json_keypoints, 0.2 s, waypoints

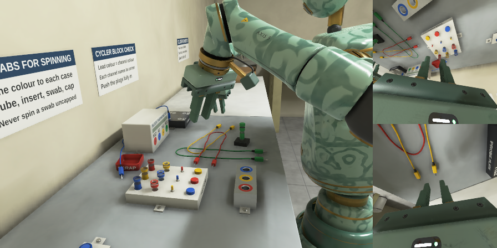R 482 -152 83, -8 -33 -94, 97 -24 0, 25. L 413 367 221, 33 -23 -92, 57 82 0, 25. Base. Camera 245 925 397, 32 -89 -32, -94 -32 -5
{"right": {"points": [491.3, -112.8, 196.3, 459.8, -147.1, 83.4, 503.4, -157.7, 83.4]}, "left": {"points": [373.2, 393.7, 330.8, 425.5, 385.1, 220.8, 400.0, 348.2, 220.8]}, "base": [0.0, 0.0, 0.000]}

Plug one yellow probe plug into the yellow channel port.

{"right": {"points": [495.8, -113.2, 173.4, 462.7, -147.1, 60.8, 505.7, -159.6, 60.9]}, "left": {"points": [373.0, 393.6, 330.9, 425.3, 384.9, 220.9, 399.8, 348.0, 220.9]}, "base": [0.0, 0.2, 0.000]}
